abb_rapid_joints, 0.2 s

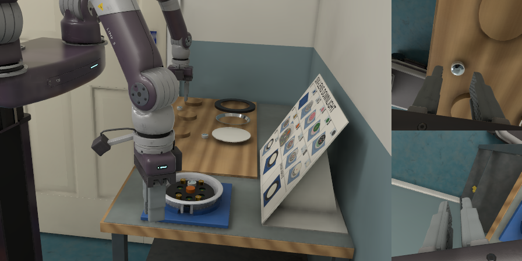R joints 18 38 33 77 0 31 -55, 474 -319 138, 1 0 -100, -60 80 0, 17. L joints 69 55 30 66 0 29 -148, 220 610 60, 0 -1 -100, 98 19 -1, 39. Torso joints 809. Base. Camera 718 -951 553, -25 90 -36, 96 28 4
T_ROB_R: MoveAbsJ [17.8,38.2,33.5,76.6,0.4,31.3,-55.2], vmax, fine, tool0;
T_ROB_R: g_MoveTo 16.9;
T_ROB_L: MoveAbsJ [69.4,54.5,30.3,66.3,0.2,29.5,-148.4], vmax, fine, tool0;
T_ROB_L: g_MoveTo 38.9;
Set_torso [809.4];
Set_base [0.0,0.0,0.0];

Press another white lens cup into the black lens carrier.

T_ROB_R: MoveAbsJ [17.7,38.2,33.5,76.6,0.3,31.3,-55.1], vmax, fine, tool0;
T_ROB_L: MoveAbsJ [69.3,54.4,30.4,66.3,-0.1,29.2,-148.1], vmax, fine, tool0;
